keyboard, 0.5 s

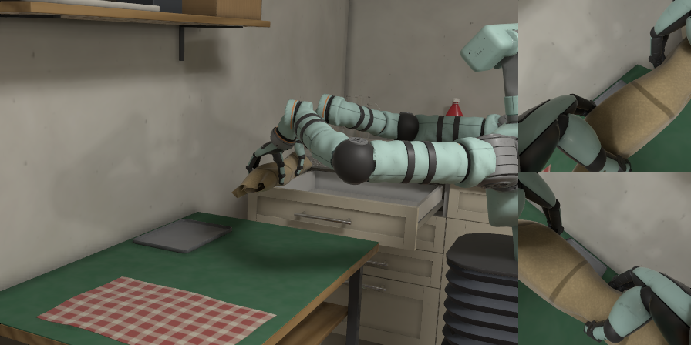R 90 350 1745, -8 98 -16, -89 0 46, 35, tips 12 15 104, 18 60 105, 4 64 104. L 32 350 1635, 8 98 16, 89 0 -46, 56, tips 12 -3 105, 18 -71 105, 4 -72 105. Base. Camera 1369, 1 20 98, 100 -3 0

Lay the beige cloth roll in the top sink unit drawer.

R> x14 L> x15 B 3 -10 0.0
